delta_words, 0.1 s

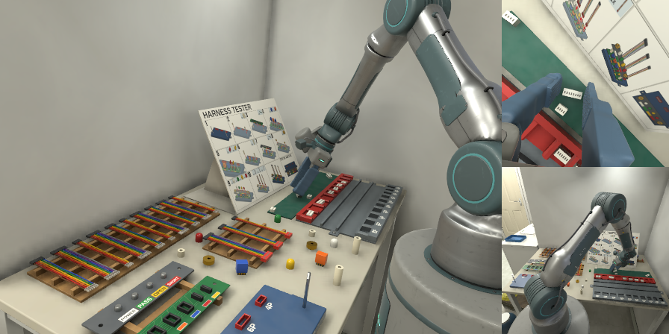R 181 434 1168, -41 91 7, -2 -8 100, 39. Base. Camera 466, 3 31 95, 100 -8 0

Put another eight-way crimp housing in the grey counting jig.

R right 1 down 11 tipaway 0 B500500500
